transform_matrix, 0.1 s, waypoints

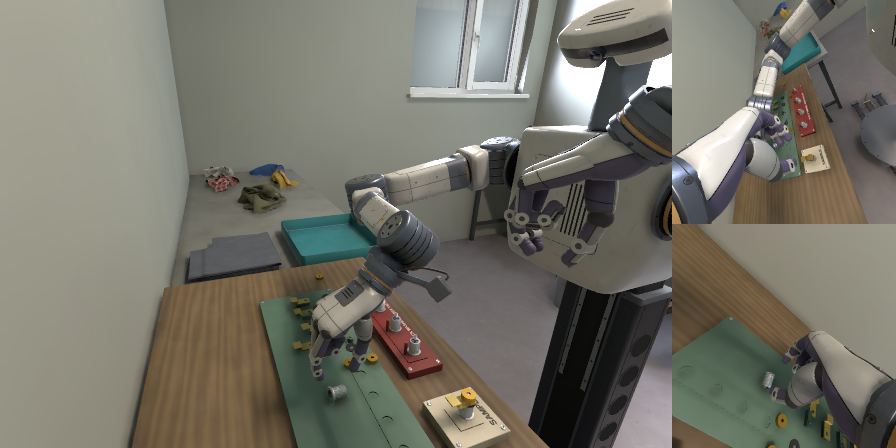R 595 49 69, 9 1 -100, 99 9 9, 25, tips 15 19 125, 15 75 125, 7 44 74, -10 41 66, -21 39 59. L 380 180 293, 0 0 -100, -23 97 0, 25, tips 15 -27 124, 24 -67 125, 6 -67 125, -10 -40 66, -21 -39 59. Base. Camera 740 439 457, -32 -88 -35, -94 34 0
right matrix: -0.086 0.992 0.093 0.595 0.996 0.086 0.006 0.049 -0.002 0.094 -0.996 0.069; gripper: 0.025; thumb: 0.015 0.019 0.125; index: 0.015 0.075 0.125; middle: 0.007 0.044 0.074; ring: -0.010 0.041 0.066; little: -0.021 0.039 0.059
left matrix: -0.974 -0.227 0.003 0.380 -0.227 0.974 0.003 0.180 -0.004 0.002 -1.000 0.293; gripper: 0.025; thumb: 0.015 -0.027 0.124; index: 0.024 -0.067 0.125; middle: 0.006 -0.067 0.125; ring: -0.010 -0.040 0.066; little: -0.021 -0.039 0.059
base: 0.000 0.000 0.000

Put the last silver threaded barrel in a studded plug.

right matrix: -0.131 0.985 0.109 0.595 0.991 0.132 -0.007 0.049 -0.022 0.107 -0.994 0.073; gripper: 0.019; thumb: 0.015 0.024 0.125; index: 0.015 0.071 0.126; middle: 0.007 0.044 0.073; ring: -0.010 0.041 0.065
left matrix: -0.974 -0.227 0.003 0.380 -0.227 0.974 0.003 0.180 -0.004 0.002 -1.000 0.292; thumb: 0.015 -0.026 0.125; ring: -0.010 -0.041 0.065
